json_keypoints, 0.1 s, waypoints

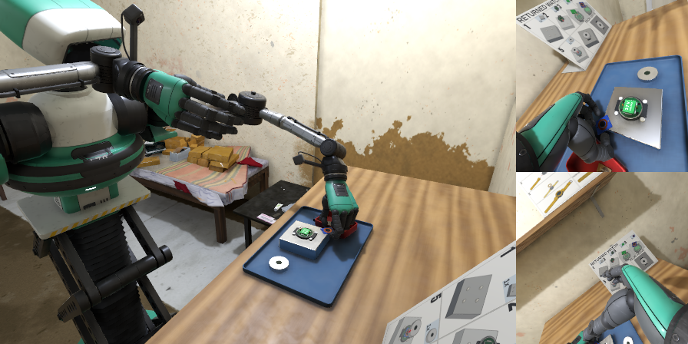R 450 116 399, 43 83 -35, 88 -48 -6, 96, tips 15 -12 123, 21 106 124, 4 106 125, -13 107 122, -28 104 102. L 521 380 28, -10 -11 -99, -79 62 1, 22, tips 17 -21 106, 17 -73 108, 6 -43 74, -10 -40 66, -22 -39 59. Base. Camera 851 -250 502, -62 68 -39, 75 66 -3
{"right": {"points": [398.4, 16.1, 441.1, 399.1, 143.7, 402.6, 500.7, 88.3, 395.5], "thumb": [14.9, -12.0, 123.1], "index": [21.1, 105.6, 124.2], "middle": [3.9, 106.3, 125.3], "ring": [-12.6, 106.7, 121.6], "little": [-28.1, 104.3, 102.2]}, "left": {"points": [532.9, 393.7, 147.2, 504.8, 393.2, 28.7, 537.6, 367.6, 28.3], "thumb": [16.9, -21.4, 106.4], "index": [16.8, -72.6, 108.1], "middle": [6.4, -43.3, 74.3], "ring": [-10.2, -40.2, 65.8], "little": [-21.7, -39.1, 59.3]}, "base": [0.0, 0.0, 0.000]}

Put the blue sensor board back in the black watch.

{"right": {"points": [398.3, 15.9, 440.9, 399.1, 143.5, 402.4, 500.7, 88.0, 395.3]}, "left": {"points": [532.8, 393.2, 146.9, 505.1, 393.7, 28.2, 537.8, 367.3, 27.9], "thumb": [16.6, -20.1, 107.8], "middle": [6.4, -43.3, 73.8], "ring": [-10.3, -40.4, 65.4], "little": [-21.6, -39.1, 59.2]}, "base": [0.4, 0.0, 0.000]}
